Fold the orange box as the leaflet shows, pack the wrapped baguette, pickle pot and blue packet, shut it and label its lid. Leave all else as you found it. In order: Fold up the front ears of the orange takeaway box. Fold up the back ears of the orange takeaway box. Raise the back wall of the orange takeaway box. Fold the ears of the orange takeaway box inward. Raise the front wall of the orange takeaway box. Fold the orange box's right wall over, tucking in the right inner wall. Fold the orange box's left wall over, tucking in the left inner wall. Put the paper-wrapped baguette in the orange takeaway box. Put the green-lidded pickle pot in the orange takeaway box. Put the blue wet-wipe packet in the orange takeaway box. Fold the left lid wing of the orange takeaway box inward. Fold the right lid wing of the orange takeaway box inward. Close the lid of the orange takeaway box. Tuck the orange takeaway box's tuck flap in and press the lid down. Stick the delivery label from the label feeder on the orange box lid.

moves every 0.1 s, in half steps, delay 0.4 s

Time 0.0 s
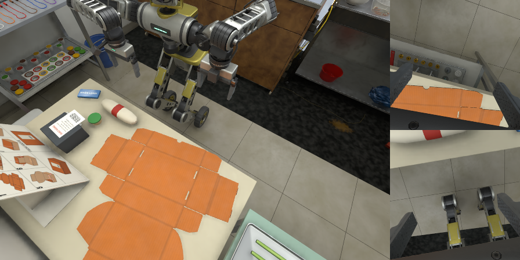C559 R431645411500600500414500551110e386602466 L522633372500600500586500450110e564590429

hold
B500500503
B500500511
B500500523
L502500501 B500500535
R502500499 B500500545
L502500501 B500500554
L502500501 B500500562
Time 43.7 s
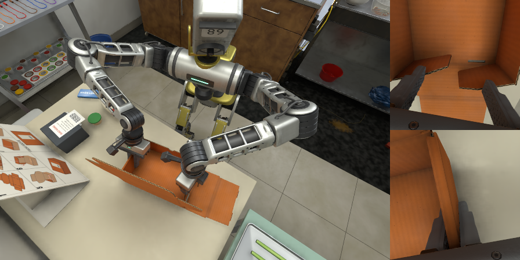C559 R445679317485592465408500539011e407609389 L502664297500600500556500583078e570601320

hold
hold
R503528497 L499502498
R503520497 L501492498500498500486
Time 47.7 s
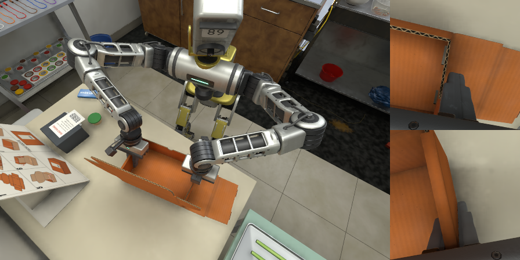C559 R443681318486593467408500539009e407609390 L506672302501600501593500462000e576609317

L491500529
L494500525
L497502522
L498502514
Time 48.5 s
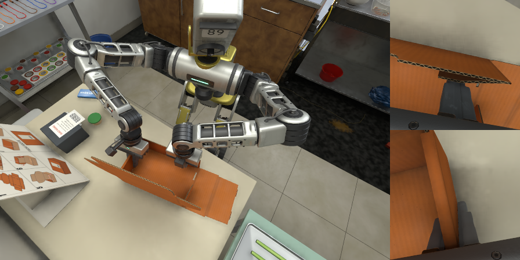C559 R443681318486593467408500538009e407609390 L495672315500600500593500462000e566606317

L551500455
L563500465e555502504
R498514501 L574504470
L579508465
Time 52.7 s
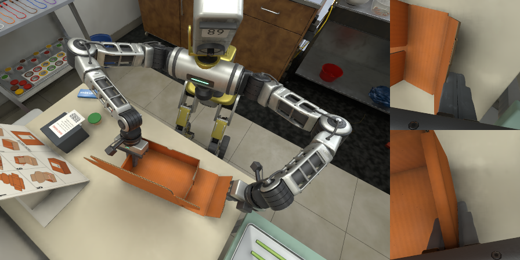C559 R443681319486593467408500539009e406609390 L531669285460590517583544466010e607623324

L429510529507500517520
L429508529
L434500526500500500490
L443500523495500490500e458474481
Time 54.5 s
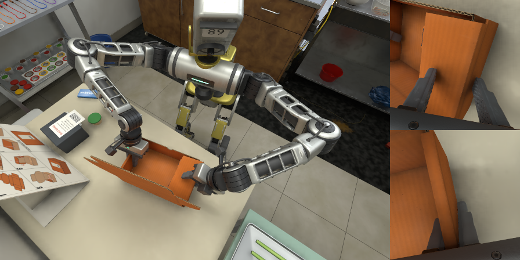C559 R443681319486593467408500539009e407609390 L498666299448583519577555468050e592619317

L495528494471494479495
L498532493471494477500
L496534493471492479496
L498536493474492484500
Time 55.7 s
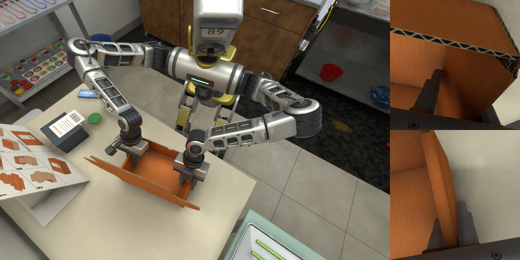C559 R443681319486593467408500539009e407609390 L497678296486593465593499462035e571601320

L503500497501498498473
hold
L503500497500500500500
hold
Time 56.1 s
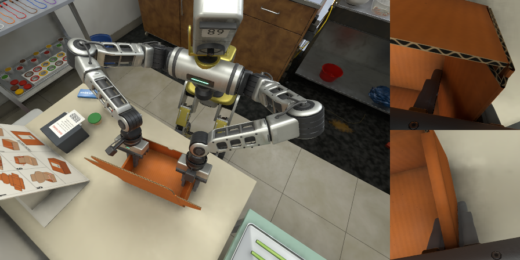C559 R444681318487593466408501538009e407609390 L499679296485593465592500462036e574601320

L498502501
L496514501500500500495
L496526501500500500504e490504497
L495532503e487506496
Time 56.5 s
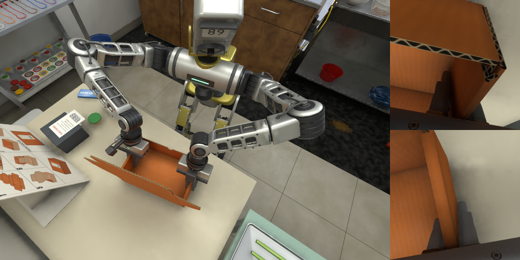C559 R444681318486593466408500539009e407609390 L500679295486593465593500463013e574601320

L495542503e486512492
L497540503e488512492
hold
hold
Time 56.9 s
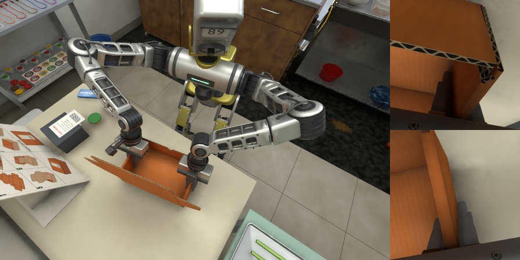C559 R443681318486593467408500539009e407609390 L500679295486592465593500462010e574602320

hold
hold
hold
L496540501
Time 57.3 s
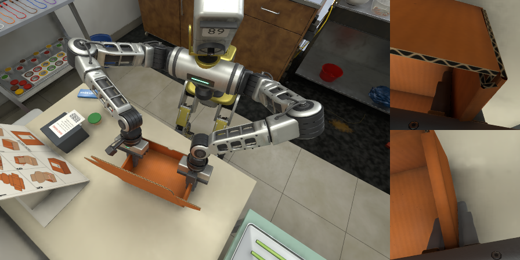C559 R443681318486593467408500539009e407609390 L500681295486593466593500463011e574602320

L496544501
L496544501
L496544501
hold
hold
L496516501
L496494501498502499510
L494488500498502501505
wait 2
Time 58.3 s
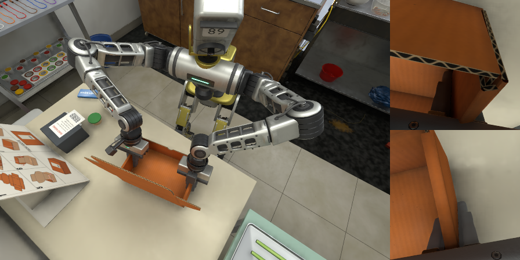C559 R443681318486593467408500539009e407610390 L500681295486593466593500463011e573602320

L499500498498500499500
hold
hold
hold
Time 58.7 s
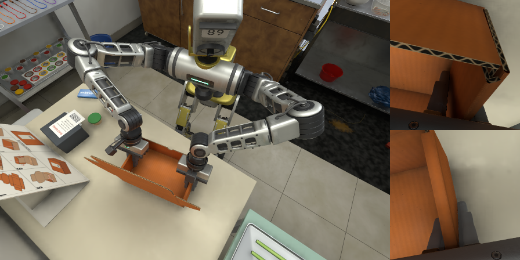C559 R443681318486593466408500539009e406610390 L500679295486593466593500462016e574602320

L500500500500500500492
hold
hold
L496502501500500500497
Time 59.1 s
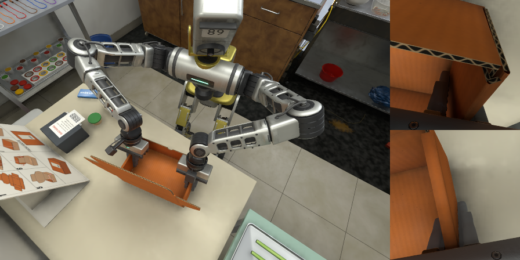C559 R443681318486593466408500539009e406609390 L500679295486593466593500462016e574601320

L496506501
L496514501
L496522501
L496528501
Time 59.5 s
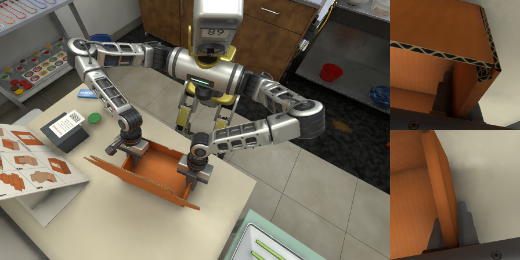C559 R443681318486593467408500539009e406609390 L500679295486593465593500462009e574601320

L495538503
L497544503502500499506
L497546503502500499500
hold
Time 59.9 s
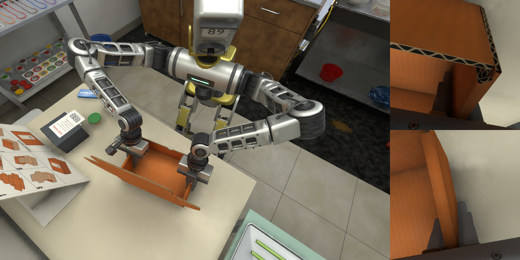C559 R443681318486593467408500539009e407609390 L500680295486593465593500462009e574602320

L496540501
hold
hold
hold
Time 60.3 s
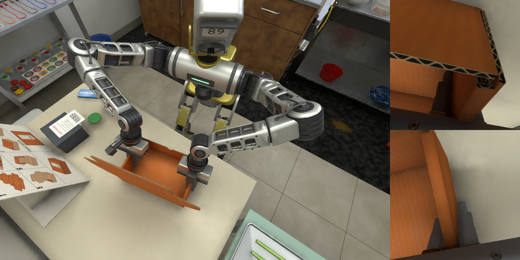C559 R443681318486593467408500539009e407609390 L500681295486593466593500462010e574603320

hold
R501504496498498501517 L496516501498500499516
R499488496500498500500 L496490501500500500500e498488508
R500452500512498495500 L499450504510500495500
R503416511524502489500 L505414510522498490500
R505402526532510485500e515464507 L514402517531488488500
R499412537530522484500e514464510 L519410514534478491500
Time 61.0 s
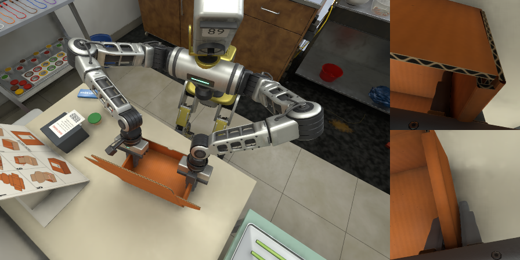C559 R443680318486593467408500539027e407609390 L500681295487594467593500462025e574603320

R489440549519542487500 L517430499537468503497
R482470561509558492500 L517454484538460513500
R475490568504564495500 L516472474538456518495
R472498571501566496504 L514480467538456518494
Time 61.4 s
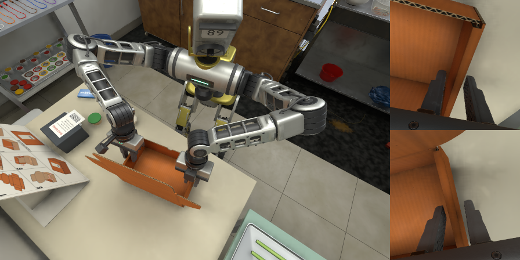C559 R443666321492598482409501541026e408605391 L501666297493598481594500465025e574599322

R472504571501566496500e477498564 L513482462538456518500
R472506571504566495516e478500565 L513482462538456518497
R475508570504566495500e479506563 L513480462536454519500
R475512570501566496517e479514563 L512480462536454519496
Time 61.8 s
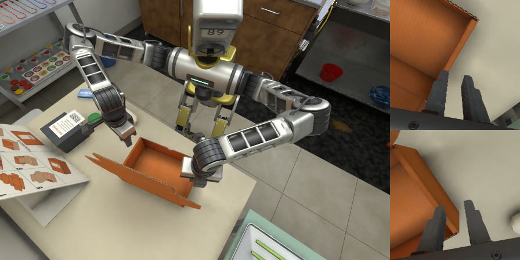C559 R440657333496600492430502572026e406601400 L505654295488599506599513493019e577600321

R475514568501566496500e478520565 L512480460538456518500
R475514568504566495516e477532562 L510480459538456518500
R475516568504566495500e474550559 L510478459536456519500
R473520567503564497500e473560561 L513476458536456519500
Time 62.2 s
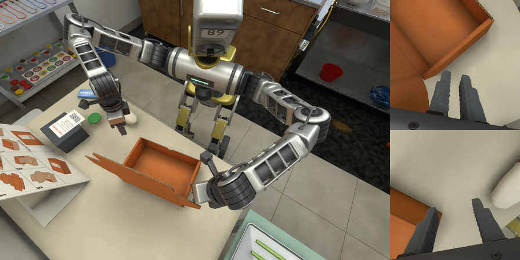C559 R434658348496600496472503596046e401601414 L508650287469591527592522531013e580607318

R473530569503560497500 L513476456538454520500
R476536566503552497500 L511478455538454518491
R485526542501532498500 L512478453538456518500
L511478455534460519500
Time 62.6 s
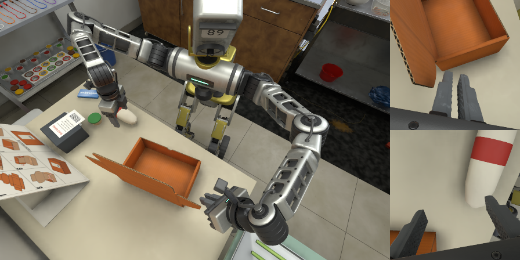C559 R429661363498600498521502598079e396609427 L510645278447576536573520565009e581612316

L509486471521474513500
hold
L498498499500498500500
hold
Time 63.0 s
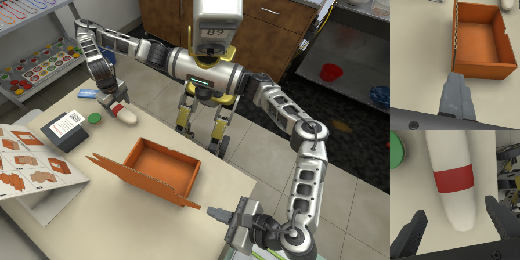C559 R425667376500600499554500584079e393621440 L513640269426557534546506589000e583618315

L500502500
hold
R499500502
hold
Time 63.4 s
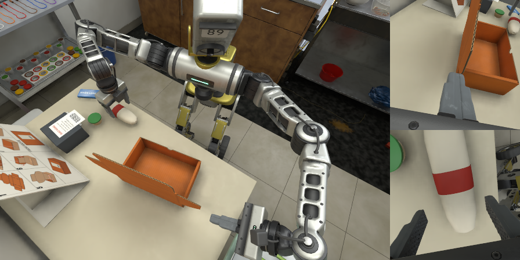C559 R424667376500600500554500584079e393621440 L514638265419550530534499594000e585619315

R499500502
hold
hold
R483524514500502500497
R468546524
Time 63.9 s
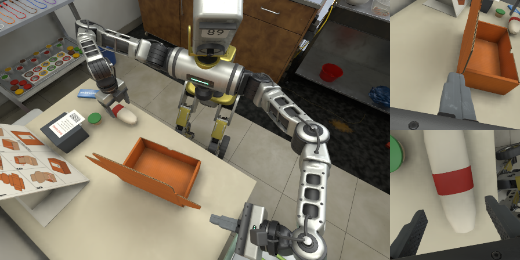C559 R424667376500600500554500584079e393621440 L514638265419550530534500594000e585619315

R470552524500502500497
R481544515
R489538509502500501497
R494534505
R498520501
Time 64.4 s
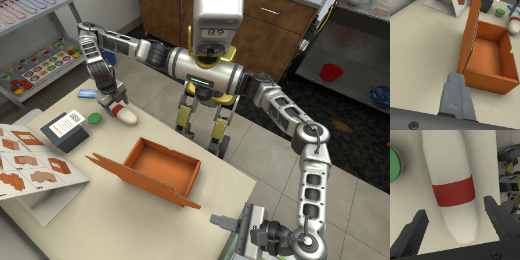C559 R421672378500600499555500584076e392627444 L514638265419550530534500594000e585619315

hold
R500500500
R500500500500500500497
hold
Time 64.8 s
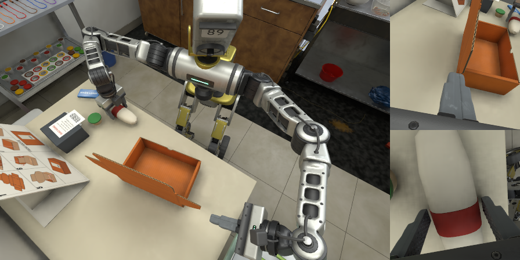C559 R418680381500600500555500583070e392633447 L514638265419550530534500594000e585619315

R500500500500500500497
hold
R500500500500500500497
hold
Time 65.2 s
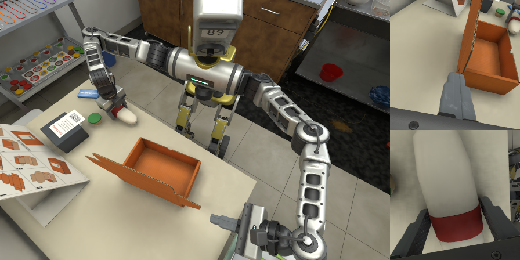C559 R418681381500600500555500583067e392634448 L514638265419550530534500594000e585619315

R500500500500500500497
hold
R500500500498500499497
hold
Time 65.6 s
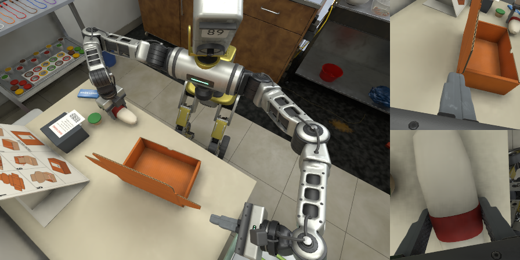C559 R418681381500600500555500583061e392634448 L514638265419550530534500594000e585619315

R500500500500500500497
hold
hold
hold
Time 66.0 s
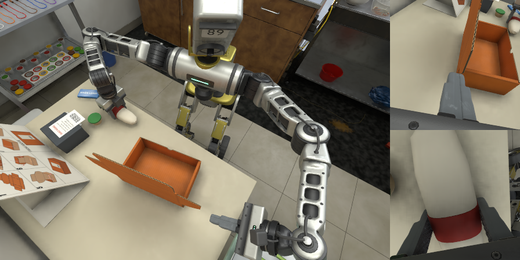C559 R418681381500600500555500583057e392634448 L514638265419550530534500594000e585619315

R504464493
R511430484498498501500
R523420465494496505500e496450457
R535430446493494504500
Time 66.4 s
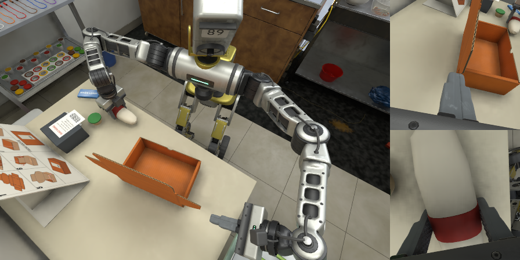C559 R418681381500600500555500583057e392634448 L514638265419550530534500594000e585619315

R549438429490492505500
R553444420488492505500
R557458415488492505500
R560470412491492503500e528434414
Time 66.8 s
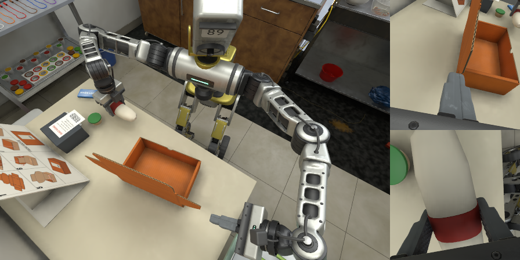C559 R421668376498600497553503584057e392628443 L514638265419550530534500594000e585619315

R563482410491494503500e535442412
R563490408491494503500e542452408
R564496406493494504500e547462408
R564498406493494504500
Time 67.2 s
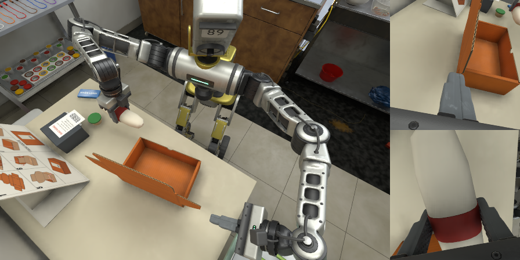C559 R433658358495599490548511587057e394612426 L514638265419550530534500594000e585619315

R564500406491496503500
R562500406491496503500
R562500406493494504500
R562500406493494504500e569496425
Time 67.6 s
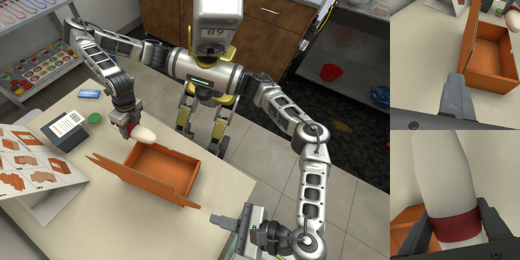C559 R447656339493599485544517588057e403601406 L514638265419550530534500594000e585619315

R556506410491494503500e568500433
R550514419491496503500
R531538440
R512560460498498501500
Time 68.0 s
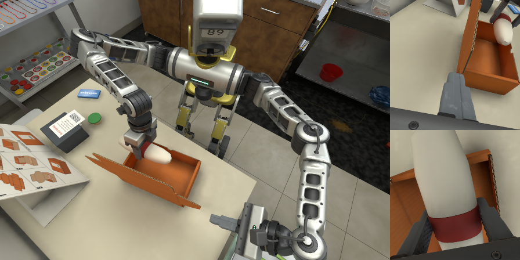C559 R461656319491597480540522589057e416598387 L514638265419550530534500594000e585619315

R497576476
R493578483
R493564489
R495542494
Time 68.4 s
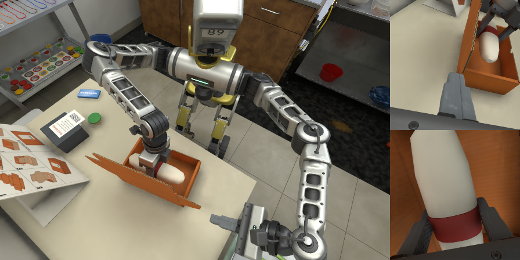C559 R470662304489596475537527589057e429600374 L514638265419550530534500594000e585619315

R497526497
R499518498
R499510498
hold
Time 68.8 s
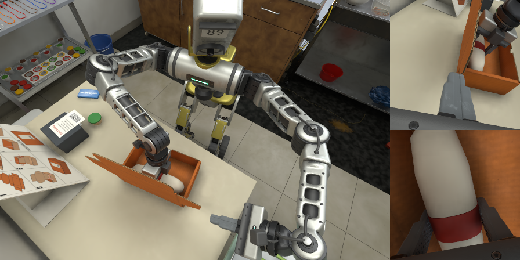C559 R469676301490596475537527589057e429608369 L514638265419550530534500594000e585619315

hold
R500502500498500499510
hold
hold
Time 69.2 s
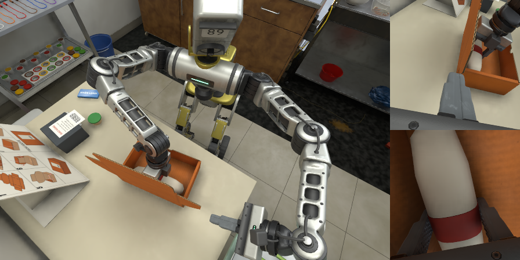C559 R469679301490596475536527589057e429610368 L514638265419550530534500594000e585619315

hold
R499498502
R503472509
R506440516499500502505
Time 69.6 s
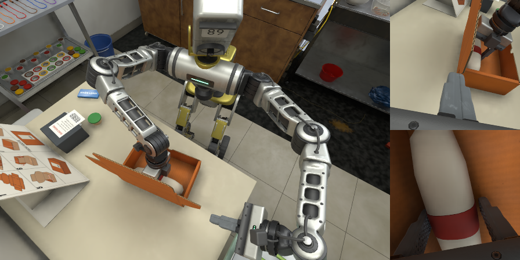C559 R469679300490596475537527589064e429610368 L514638265419550530534500594000e585619315

R501420517502492501500
R490420520506484502500e492466527
R470434531508478500500e474472536
R455454547508472500500
R435478562508472500500
